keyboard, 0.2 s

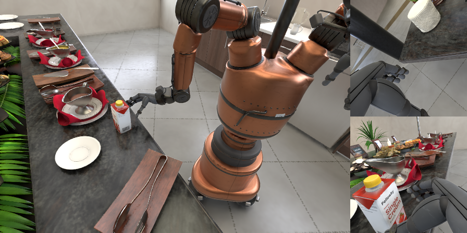R -148 481 600, -67 50 -54, -63 0 78, 76, tips 12 -5 105, 18 84 105, 3 84 105, -11 85 103. L 382 206 353, 0 100 0, 10 0 100, 81, tips 13 10 103, 18 -89 104, 3 -89 105, -11 -90 102. Camera 564, 4 65 76, 100 -6 0

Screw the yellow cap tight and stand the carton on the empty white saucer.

R> a16 f13 s14 x2 thumb 0 -4 -1 index 0 1 0
